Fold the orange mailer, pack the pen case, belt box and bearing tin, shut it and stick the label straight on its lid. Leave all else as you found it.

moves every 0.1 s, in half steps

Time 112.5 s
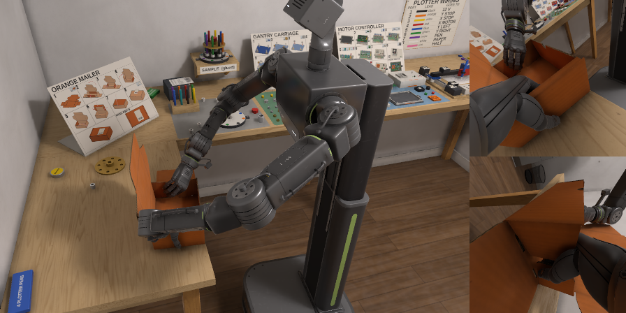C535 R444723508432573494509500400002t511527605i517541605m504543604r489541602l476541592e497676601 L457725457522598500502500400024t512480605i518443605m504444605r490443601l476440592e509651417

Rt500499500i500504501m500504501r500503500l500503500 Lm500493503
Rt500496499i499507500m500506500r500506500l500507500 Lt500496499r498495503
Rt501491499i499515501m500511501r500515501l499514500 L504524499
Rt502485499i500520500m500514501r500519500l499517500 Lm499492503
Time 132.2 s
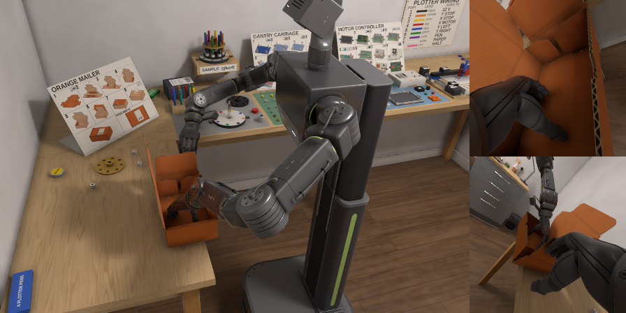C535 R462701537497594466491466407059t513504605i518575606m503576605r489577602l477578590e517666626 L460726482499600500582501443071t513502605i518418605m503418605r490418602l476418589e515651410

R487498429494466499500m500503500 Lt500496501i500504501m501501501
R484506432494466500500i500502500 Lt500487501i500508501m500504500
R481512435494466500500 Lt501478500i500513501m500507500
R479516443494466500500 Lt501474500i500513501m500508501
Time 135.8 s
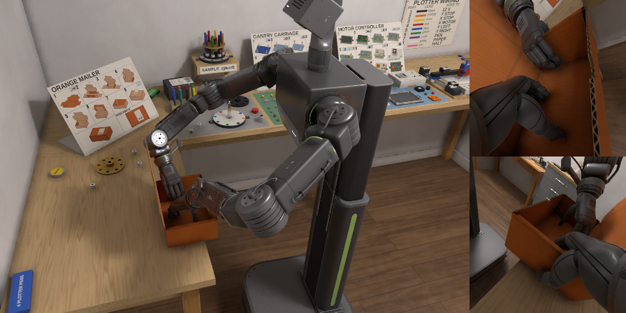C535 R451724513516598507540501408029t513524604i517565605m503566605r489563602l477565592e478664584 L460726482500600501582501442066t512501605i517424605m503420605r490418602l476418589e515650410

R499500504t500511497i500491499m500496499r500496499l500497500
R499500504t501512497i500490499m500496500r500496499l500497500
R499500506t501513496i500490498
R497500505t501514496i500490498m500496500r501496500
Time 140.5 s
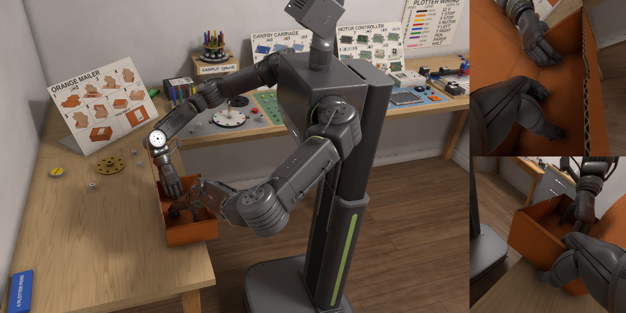C535 R450725515518598507540499408025t513521604i518558605m503559604r489557602l478561592e477662584 L461726482500600500582500443066t511500605i517423605m503419604r490418602l476418589e515650410

Rt500496500i500502500m500500501r500504501
Rm500500501r500504501
Ri500501500
Rr500504501
Rm501501501
R500512502506500493500
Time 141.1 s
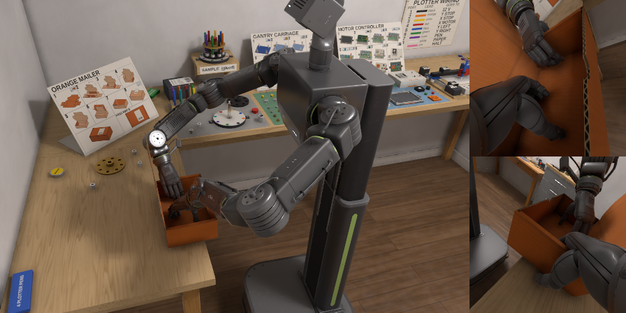C535 R450725514518598507540499408028t513519604i518559605m503559605r489559602l478562592e477662584 L461726482500600500582500443066t511500605i517423605m503419604r490418602l476418589e515650410

R500496502502500499500r500504501
R501478502501498502500
R501460502498498508500r500501500
R501438502495498513500m499500500r500498499
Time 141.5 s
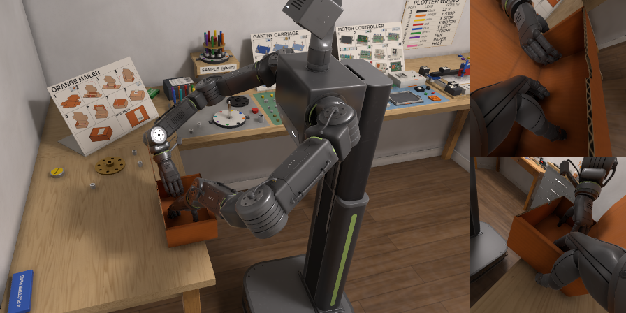C535 R450721515514599507540501408028t513519604i518559605m504560605r489562603l477562592e477661587 L460726482500600501582501442066t512501605i518424605m504421604r490418602l476418589e515650410

R503414503492500516500
R502396507490502516500
R505388514491506512500e503450554
R504388526492512500500e507450555
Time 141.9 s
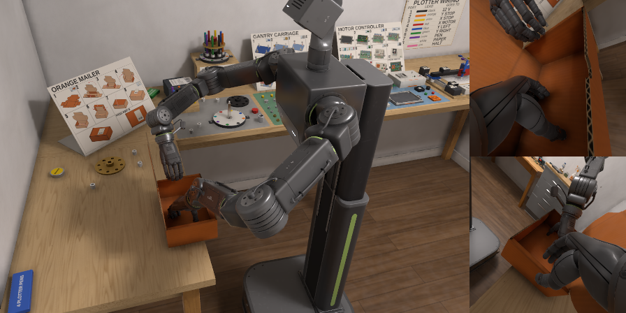C535 R450703516504600501538499408028t513519604i518559605m503560605r489561602l477562592e477654596 L460726482500600501582501442066t512501605i517424605m504420604r490418602l476418589e515650410

R503394538493520486500e510454552
R498406543493528471500
R489422536494530466500
R482434524493532461500
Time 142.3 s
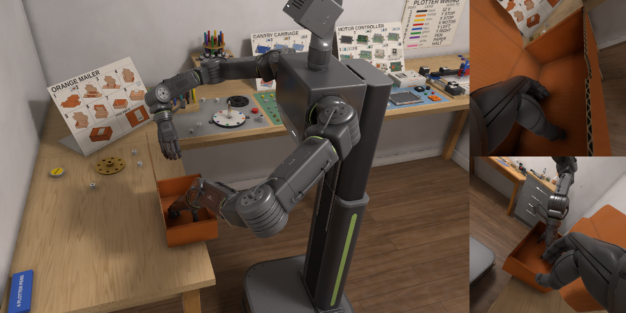C535 R450687522519598495523491403028t513519604i518559605m503560605r489561602l477562592e479648604 L460726482500600500582501442066t512501605i517424605m503420604r490418602l476418589e515650410

R476444513495532462500
R474448506495532462500
R470452503495532464500
R471454501495532464500
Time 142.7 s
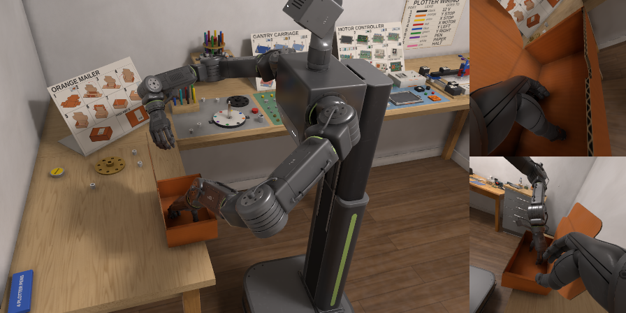C535 R446678523538591487501485401028t513519604i518559605m503560605r489561602l477562592e479646604 L460726482500600501582501442066t512501605i517424605m503420604r490418602l476418589e515650410

R469456500495532464500
R469456499495532464500
R468458496495532464500
R468460494495532464500
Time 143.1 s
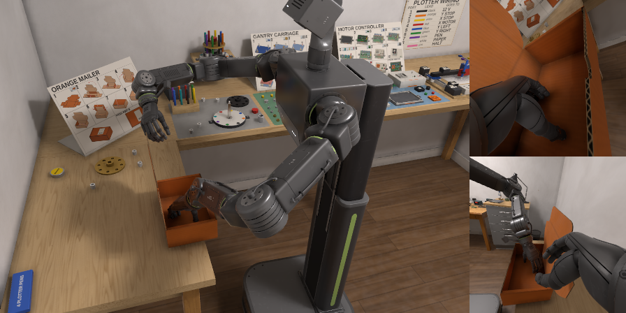C535 R441670523554581475479484404028t513519604i518559605m503560605r489561602l477562592e478645603 L460726482500600501582501442066t512501605i517424605m503420604r490418602l476418589e515650410

R467460494495532464500e495490495
R467462492495532464500e493488494
R467462492495532464500
R466464487495532464500
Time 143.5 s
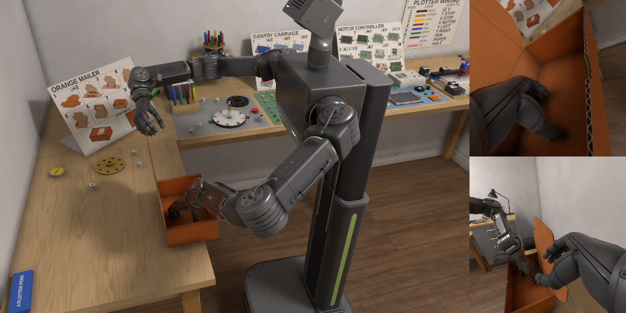C535 R436662521564567462458488410028t513519604i518559605m503560605r489561602l477562592e477643602 L460726482500600501582501442066t512501605i517424605m503420604r490418602l476418589e515650410

R465468485493532463500
R462472480494532466500
R459476473494532466500
R452484459495532464500
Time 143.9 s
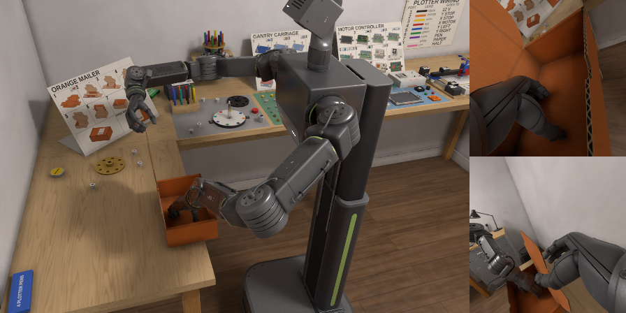C535 R430657517568551447440496420028t513519604i518559605m503560605r489561602l477562592e476643599 L460726482500600500582501442066t512501605i517424605m503420604r490418602l476418589e515650410

R444494445495534464500
R448502444495528470500
R466506463
hold
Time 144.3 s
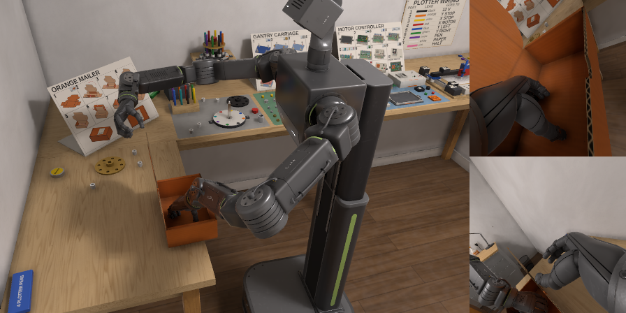C535 R422656509567538436430505429028t513519604i518559605m503560605r489561602l477562592e472644592 L460726482500600501582501442066t512501605i518424605m504420604r490418602l476418589e515650410

hold
hold
R500500500
hold
R506504493
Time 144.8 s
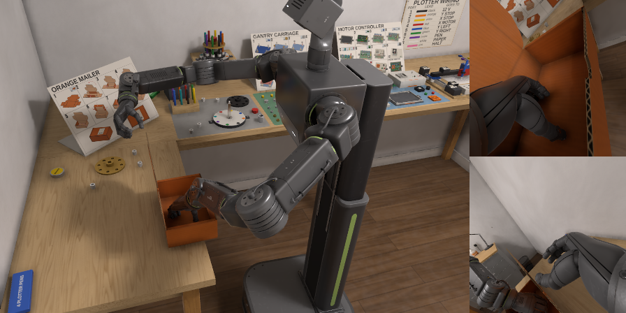C535 R422656509566539436429505430028t513519604i518559605m503560605r489561602l477562592e472644592 L460726482500600501582501442066t512501605i517424605m503420604r490418602l476418589e515650410

R516510485500500498500
R527516476500502498500
R532518473e505506512
R532520471
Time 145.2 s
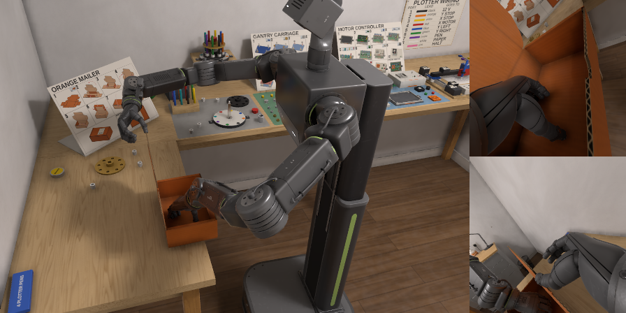C535 R426659505566538436429506430028t513519604i518559605m503560605r489561602l477562592e473645593 L460726482500600501582501442066t512501605i517424605m503420604r490418602l476418589e515650410

R532520471
R527516476
hold
R506502493
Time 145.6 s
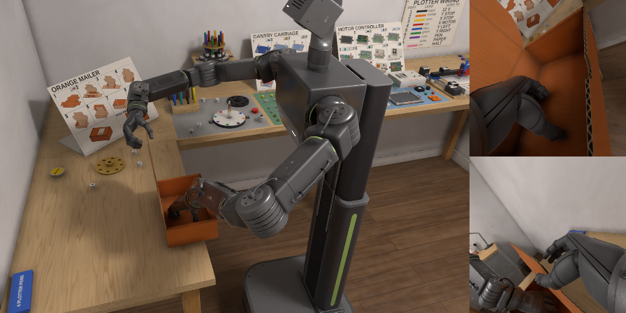C535 R430661501566538435429506430028t513519604i518559605m503560605r489561602l477562592e474647594 L460726482500600501582501442066t512501605i517424605m503420604r490418602l476418589e515650410

hold
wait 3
R498502501
hold
hold
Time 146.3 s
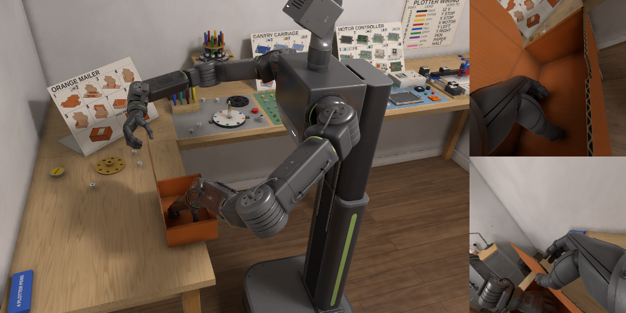C535 R430661501566538435429506430028t513519604i518559605m503560605r489561602l477562592e474647594 L460726482500600501582501442066t512501605i517424605m503420604r490418602l476418589e515650410

hold
Rt500502500i500498500m500497500r500498500l500498500
Rt500504500i500496500m500494500r500495500l500496500
Ri500496500
Rt500503500i500496500m500494499r500495500l500495500
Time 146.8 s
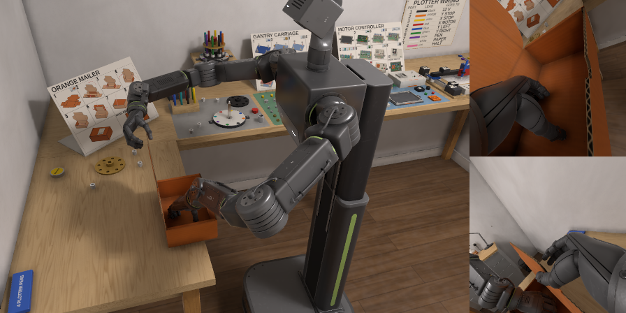C535 R430661501566538435429506430021t513522604i518556605m503554605r489556602l477558592e474647594 L460726482500600501582501442066t512501605i517424605m503420604r490418602l476418589e515650410

Rt500503500i500496500m500494499r500495500l500495500
Rt500503500i500496500m500495500l500495500
Rt500503500i500496500m500496500r500495500l500495500
Rt500503500i500495500m500496500r500495500l499495500
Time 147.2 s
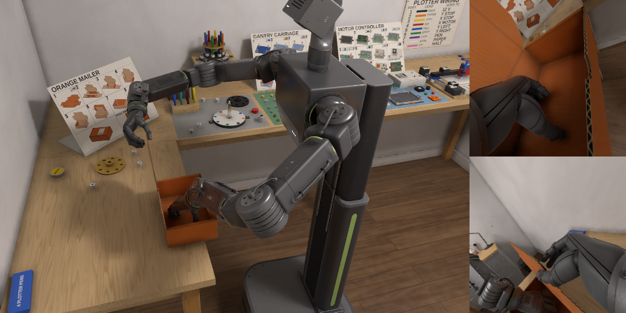C535 R430661501566538435429506430013t513525604i518551605m503549605r489551602l477552592e474647594 L460726482500600501582501442066t512501605i517424605m503420604r490418602l476418589e515650410

Rt500504500i500495500m500495500r500495500l500495500
Ri500495500m500495500r500495500l500494500
Rt500499500i500495500m500495500r500495500l500494500
Ri500495500r500495500
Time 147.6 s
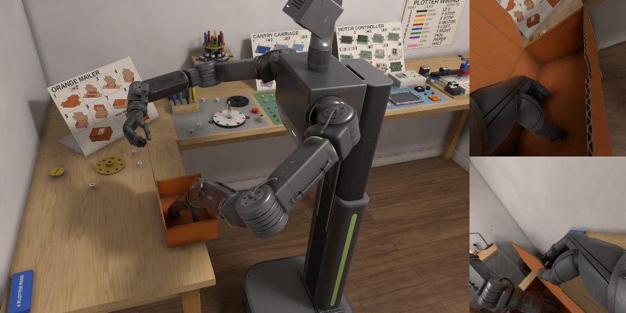C535 R430661501566538435429506430005t513526604i518545606m503543605r489545602l477545592e474647594 L460726482500600501582501442066t512501605i517424605m503420604r490418602l476418589e515650410

Rt500504499i500498499m500500499r500494500l500495500
Rt501519494i499492496m501497498r500498500l500499500
Rt503532486i499486492m501493496r500497500l500497500
Rt505534481i498481489m501491495
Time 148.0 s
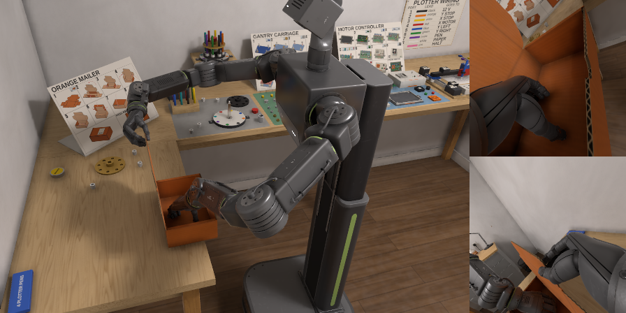C535 R430661501566538435428506430000t513531603i515544604m503543605r489540602l477542592e474647594 L460726482500600501582501442066t512501605i517424605m503420604r490418602l476418589e515650410

R502500499500500502500t504531482m501490494
R508500500497500514500t504530483i501481490m501489494r500499500
R514498501491500529500
R520498503488498540500
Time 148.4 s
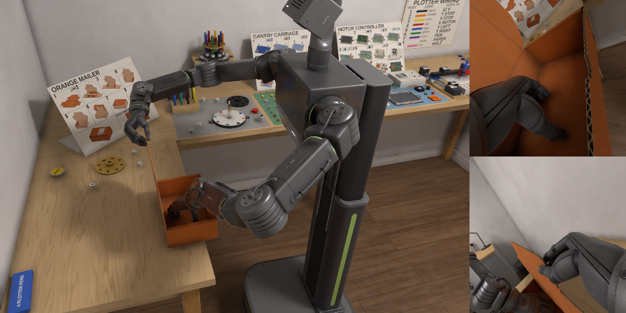C535 R431662501561543433427496431000t515532603i517545605m503542604r489539602l477541592e475648596 L460726482500600501582501442066t512501605i517424605m503421604r490418602l476418589e515650410

R522498503487498544500
R522500503486498546500
R522504503488498547500t501529484i499479489
R522506503488498547500e521522522
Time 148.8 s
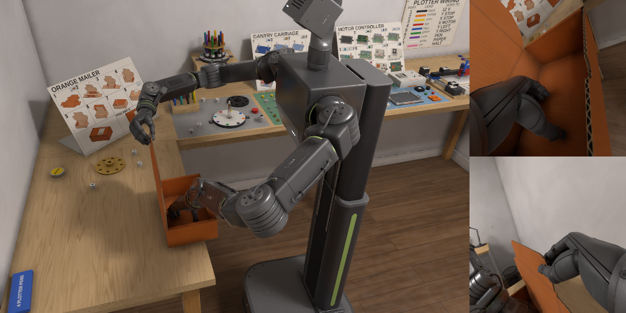C535 R434661502548552430432471433000t516533603i517545605m504539604r489539602l477541592e479651601 L460726482500600500582501443066t512501605i517424605m503421604r490418602l476418589e515650410

R522508503489498545500e522522520
R520512503487498544500e524528518
R520514501487498544500t498528484i499478488m501494496
R520518501488498547500
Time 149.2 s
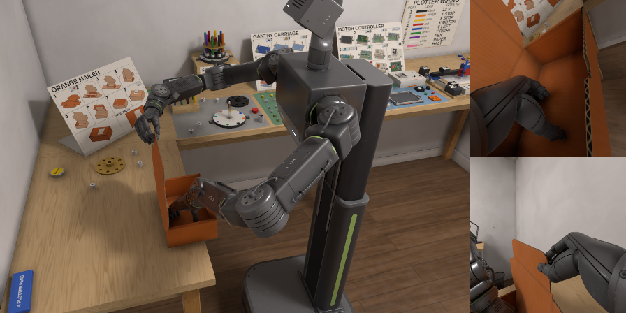C535 R437662504533557425443449436000t518534602i517546605m503537602r489539602l477541592e483655605 L460726482500600500582500443066t512501605i517424605m503420604r490418602l476418589e515650410

R518520500488498547500
R517524498488498547500t495526485i499476486m501497498
R517526498489498545500t494524487i499474486m501498499
R515528498489498545500
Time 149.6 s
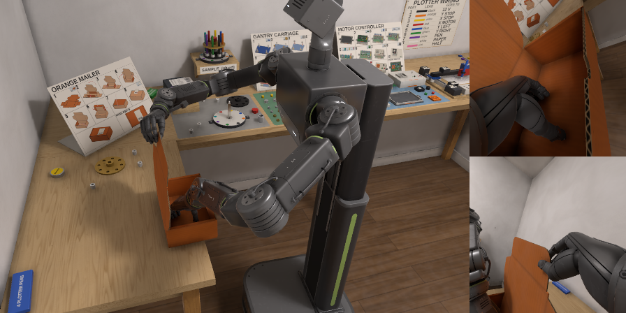C535 R440663505517559421460431440000t521539601i517548606m504536602r489539602l477541592e489662607 L460726482500600500582500443066t512501605i517424605m503420604r490418602l476418589e515650410

R516530496489498545500t498523485i499477489
R514532493489498545500
R512534493489498545500e533552484
R510532492489498545500t493515491i499475488m500498499e532552479
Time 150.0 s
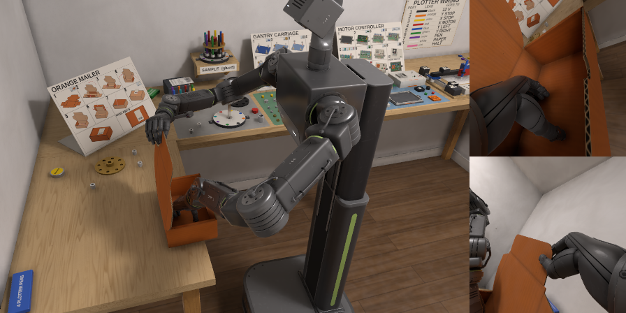C535 R442666506502555416481418446000t525547596i517550607m504535601r489539602l477541592e494671605 L460726482499600500582501443066t511501605i517424605m503420604r490418602l476418589e515650410

R508534492488500547500e531552475
R507536489488500547500e533552469
R505540489488500547500
R501542488489500545500
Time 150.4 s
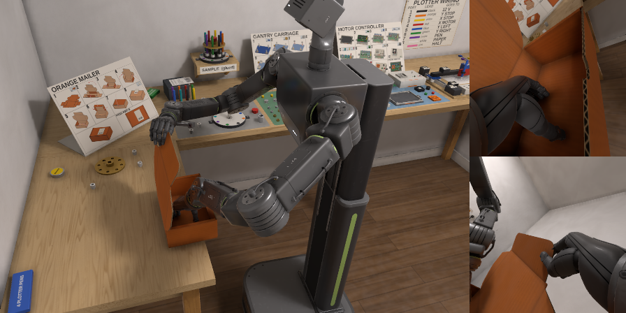C535 R443668506488546412505412453000t526551594i516551607m504536601r489539602l477541592e499679602 L460726482499600500582500443067t511500605i516423605m503419604r490418602l476418589e515650410

R499544487489500545500
R495546486489500545500t491507496
R496546484489500545500
R494548484491500545500
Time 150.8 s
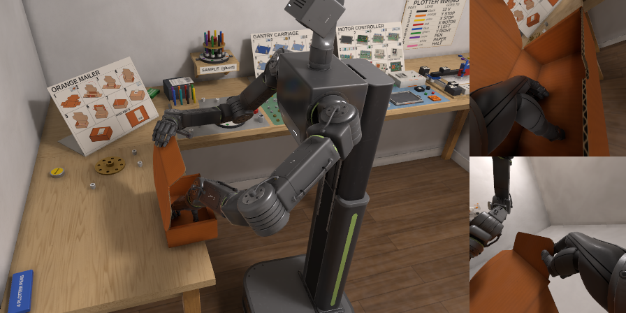C535 R443671506476533409529413461000t526553593i516554607m503540603r489539602l477541592e504686595 L460726482499600500582500443067t511500605i516423605m503419604r490418602l476418589e515650410

R492550484491502543500e510526459
R488550483491500543500e504522460
R486550480491500543500e498518458
R486548480491500543500
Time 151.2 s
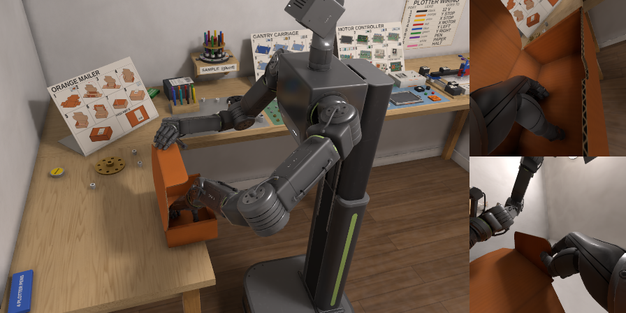C535 R442674506468517407552421468000t526550595i515556608m501547607r489539602l477541592e505690589 L460726482499600500582500443067t511500605i516423605m503419604r490418602l476418589e515650410

R486546480494500542500m503487493
R486542480494500542500t492511493r501495497
R486538480494498540500
R490534483498498526500t492515490r502493497
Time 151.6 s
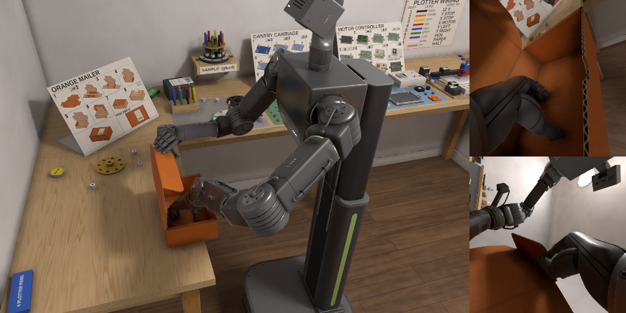C535 R440677505465501406571435473000t525544598i515554607m500548607r488541603l477541592e504691582 L460726482499600500582500443067t511500605i516423605m503419605r490418602l476418589e515650410

R494528484
R496524484506500501500
hold
hold
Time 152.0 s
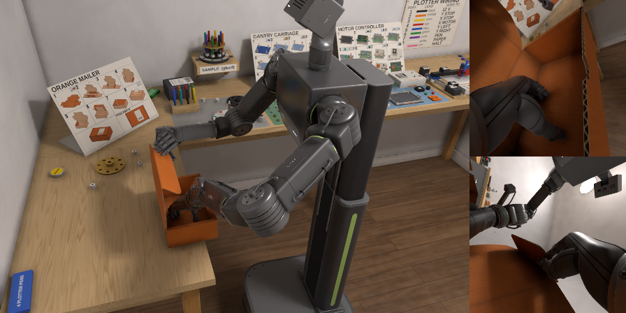C535 R440678505465499406574438473000t524542599i516553607m500548607r488542604l477541592e503691580 L460726482499600500582500443067t511500605i516423605m503419604r490418602l476418589e515650410

Rt494519488r502494497
hold
R499518487506498491500t497514492i501479492m504488494r502496498 Lt502494500i501504500m501507501r500513500l501511503
R503512488509498480500t499504498i501494499m501497499r501499500 Lt502485500i501509500m501509500
R509506490513500466500t500499500i500501500m500501500r500501500l500501500 Lt502475499i501514500m501512500
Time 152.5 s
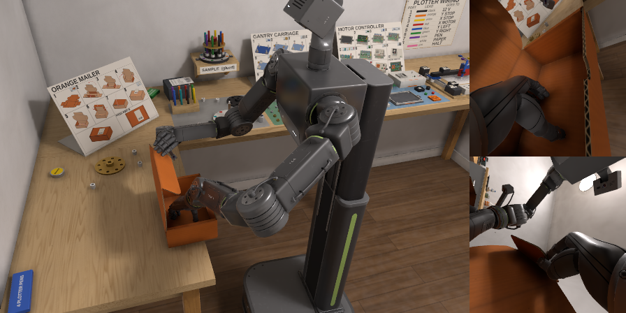C535 R440678505466502406571435473000t523540600i516554607m500549608r488544604l477541592e503691581 L460726482500600500582500443063t512499605i516425605m503422604r490429602l477428592e515650410

R511500490517500459500t500499500l500502500e516498535 Lt503469497i501516500m500513500
R512494493516500454500t500499499i499502499m500501499r500501499l500503500e511494538 L503518495499500498500
R510488494516498454500t500499499i500501499m500501499r500501499l500503500 Lt503473495i500517498m500507499r500503500l500504500
R507486498513498456500t498492502i500504499m500507499r501506499l500507500 Lt502479494i500521497m500510499r500508500l500509500
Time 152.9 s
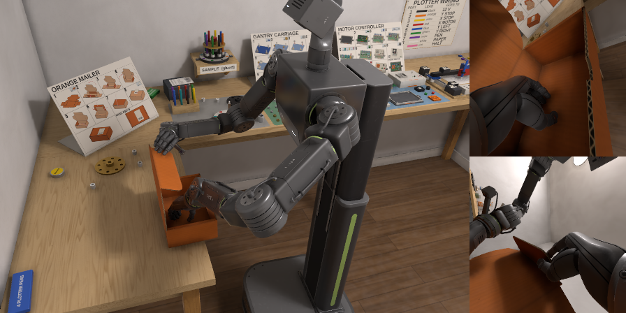C535 R442677504468519407553422466003t523539599i515557607m499552607r487546604l477544592e505690587 L459726482499600501582501443025t514470601i517430605m503435604r490432602l477431592e515650410

R507484498513498456500t494483504i501507498m501511498r501516498l499517500 Lt501488496i500522497m500511499r500510500l500511500
R507484498513500456500t493477505i502511498m503517498r502523497l500521500 Lt500492497i500522497m500509499r500508500
R507486498511500464500t493475503i502515497m502516498r501517499l499519500 Lt500495498i500523496m500507499
Rt495477501i503518497m503515499r502515500l498519499 Lt500496499m500505500
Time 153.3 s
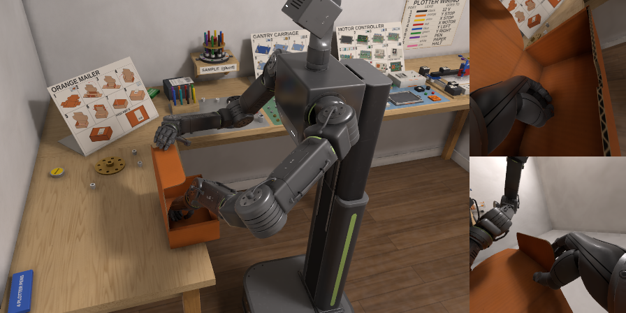C535 R443675505475532409533414461044t516514605i517572604m501570605r489567602l476566592e505688592 L459726482499600501582501443003t515459598i518442604m503446603r490442602l477440592e515651410

Rt496485500i503515498m502508500r501510501l500513499 Li500518497m500504500
R502500499500500498500i501505501 Lt498520507i500497502m500496502
Ri500497502l502502499 Li500490504m500493503
R500500498i499493502 Li500487504m500491504
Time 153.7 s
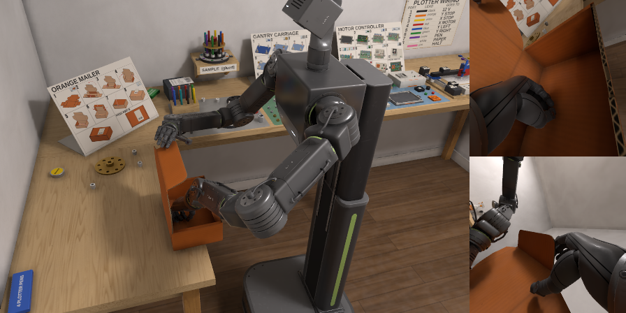C535 R443675504475533409532414460062t513503604i518580604m503576605r490576602l477577591e505688593 L460726482500600500582500443006t514467601i518451603m503447603r490442602l477440592e515650410

L505514497t499516504i500486504m500491504
Ri499496501 Lt499516503i500485504m500491504
Lt498517503i500484504m500490504
Ri500496500 L498502500500500500500t498516502i500484503
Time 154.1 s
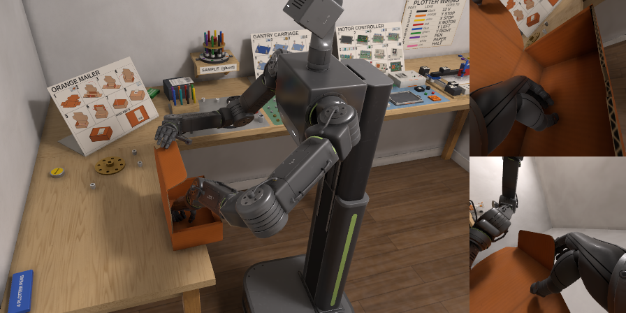C535 R443675504475533409532414460061t513503604i517577605m503576605r490576602l477577591e505688593 L460725481500600500582500443019t513477604i517447605m504444605r490442602l477440592e515650410

R500500500i500496500 L498502500t499514502i500484503m500491503
Lt499510501i500484502m500492502
Lt500497500
Lt501492499i500491500
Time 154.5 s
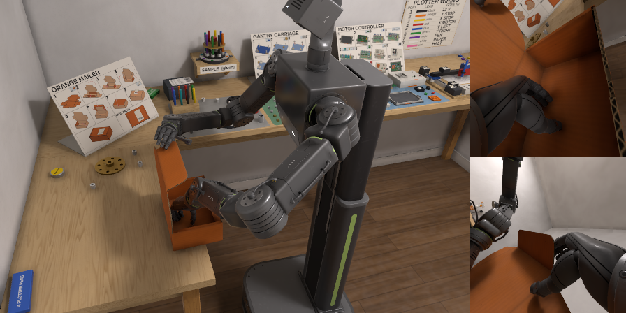C535 R443675504475533409531414460060t513503604i517575605m503576605r490576602l477577591e505688593 L460725481500600500582501443036t512486605i517437607m504438606r490442602l477440592e515650410

R501500502501500496500 L502510500t501491499
R503496505503500486500i501498501 L501518496i501497499m499499500
R502492507506500477500 L500524494499500498500i501501500
R501486504510500468500 Li501502500m499500501
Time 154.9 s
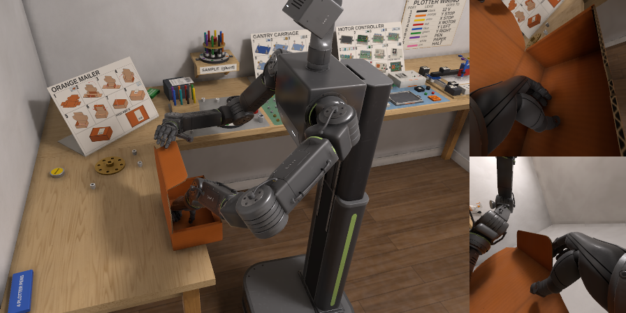C535 R444674505478537410524412458060t513503604i518574606m503576605r490576602l477577591e505687595 L460725481499600501582501443032t513480604i518433606m503438606r490442602l477440592e515650410

R498484501512500462500i500501500 L501524494497500497500i500504500m499501501
R496482499513500458500 Li500506499
R496478507510500459500 L503510495t499498500i500507499m500502500
R500466525509500463500i500501499e483454551 L512474493t499497500i500509499
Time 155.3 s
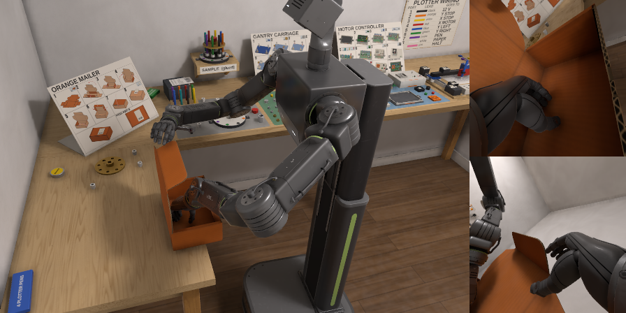C535 R443671506489547413503412452060t513503604i518575606m503576605r490576602l477577591e502682600 L459725481500600500582500443030t513480604i518436606m503439606r490442602l477440592e515650410

R501456544510500468500 L518434492i500510499m500502500
R507448555509500471500 L523396491500502500500i500505500m500503500
R514454559512502476500 L527386484500508498500t500501500i500501500e515422465
R524480553521508483500 L528400462500522498500t500501500i500499500e527414459
